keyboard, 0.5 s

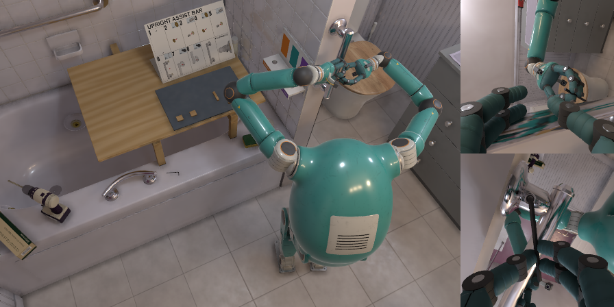R 511 1260 1171, -87 0 -49, 43 47 -77, 0, tips 0 -8 145, 12 7 146, -12 8 146. L 464 1144 1100, 77 39 50, -33 92 -21, 22, tips 0 20 145, 12 -19 147, -12 -19 147. Base. Camera 2329, 2 85 53, 100 -2 0

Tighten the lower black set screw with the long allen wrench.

R> d11 f5 s1 i6 j3
